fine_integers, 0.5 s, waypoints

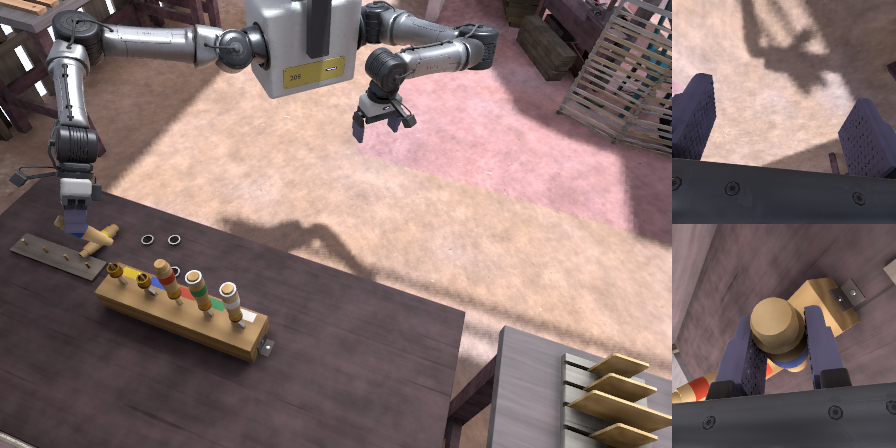R 413 -727 221, 60 -37 -72, -80 -18 -58, 31. L 448 3 277, 0 0 -100, 0 -100 0, 94. Base. Camera 1151 -518 983, -53 32 -79, 45 89 6
41349,-72738,22136,-20136,19070,-11061,3116,44826,298,27672,-31411,-6,0,9400,0,0,0

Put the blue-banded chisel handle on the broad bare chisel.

49477,-67374,25893,-25501,11016,-15067,80,44841,214,27638,-31416,-7,4,9400,13,-2,0
